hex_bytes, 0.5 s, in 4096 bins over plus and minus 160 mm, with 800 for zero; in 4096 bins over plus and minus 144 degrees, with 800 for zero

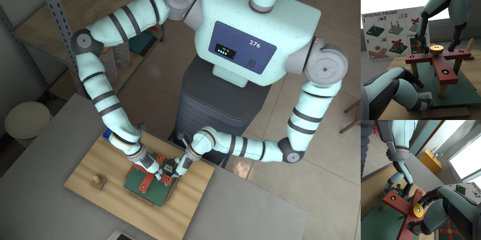R -14 902 265, -1 100 2, 77 2 -64, 42, tips 12 11 104, 18 66 105, 3 66 105. L 51 978 297, -57 81 17, 12 -12 98, 18, tips 13 -18 104, 12 -61 105, 5 -37 62. Base. Camera 1041, 9 88 46, 100 -10 0

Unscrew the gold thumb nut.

80D8117FC800809A6C78E800800800800800800800800800803803802800800800C17800800800800800800800800800800800800
